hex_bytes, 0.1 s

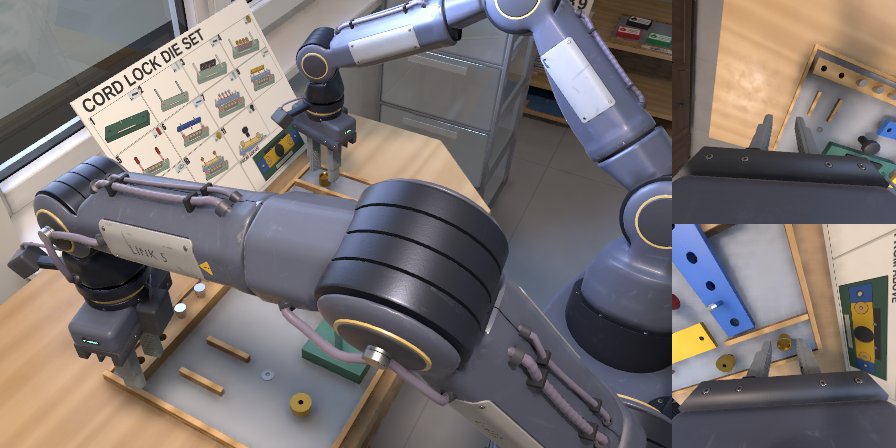R -21 697 920, 0 100 0, -73 0 69, 35. L -210 579 417, 0 100 0, 25 0 97, 32. Base. Camera 740, 0 67 74, 100 0 0

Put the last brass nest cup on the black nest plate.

800801824800800800AEE800800800800800800B5D800800800
